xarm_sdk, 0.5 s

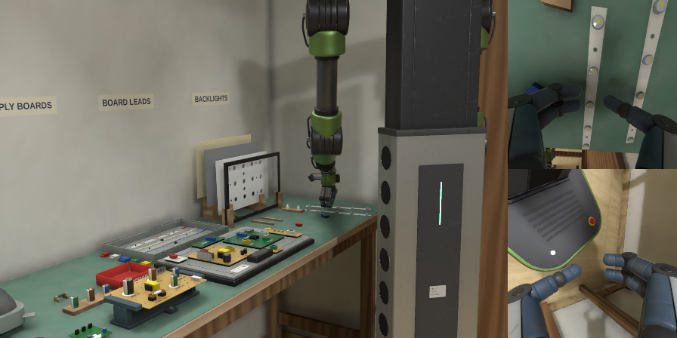R 127 -146 555, 13 66 -74, 39 65 65, 28, tips 0 -23 129, 12 22 131, -12 22 131. L 563 60 804, 4 -3 -100, 80 -59 5, 28, tips 0 23 130, 12 -22 131, -12 -22 131. Base. Camera -1396 683 1267, 98 -16 -15, -16 -99 -2
right.set_servo_cartesian([127.4, -146.4, 555.2, 138.8, -9.8, 157.7])
right.set_gripper_position(189)
right.move_thumb(0.0, -23.1, 129.4)
right.move_index(11.5, 21.9, 130.6)
right.move_middle(-11.5, 22.2, 130.9)
left.set_servo_cartesian([562.7, 60.3, 804.1, 177.1, -0.1, 53.6])
left.set_gripper_position(188)
left.move_thumb(0.0, 23.0, 129.6)
left.move_index(11.5, -22.1, 130.6)
left.move_middle(-11.5, -22.1, 130.7)
base.move(0.0, 0.0, 0.0)

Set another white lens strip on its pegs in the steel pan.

right.set_servo_cartesian([127.4, -146.3, 555.3, 138.8, -9.7, 157.7])
right.set_gripper_position(191)
right.move_thumb(0.0, -23.2, 129.4)
right.move_index(11.5, 21.8, 130.6)
right.move_middle(-11.5, 22.3, 130.9)
left.set_servo_cartesian([561.1, 59.7, 778.4, 177.0, -0.1, 53.5])
left.set_gripper_position(186)
left.move_thumb(0.0, 22.7, 129.5)
left.move_index(11.5, -22.2, 130.5)
left.move_middle(-11.5, -22.2, 130.6)
